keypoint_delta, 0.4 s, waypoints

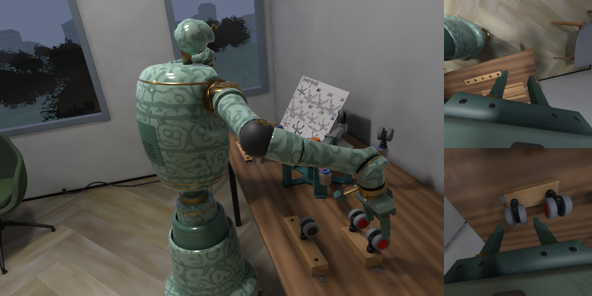R 363 606 688, 21 98 4, -16 -1 99, 63. L -113 434 1757, 1 100 1, 33 -1 94, 42. Base. Camera 737, -5 41 91, 99 13 0

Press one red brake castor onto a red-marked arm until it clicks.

R500505500500500500500501500 L500500500 B500500501
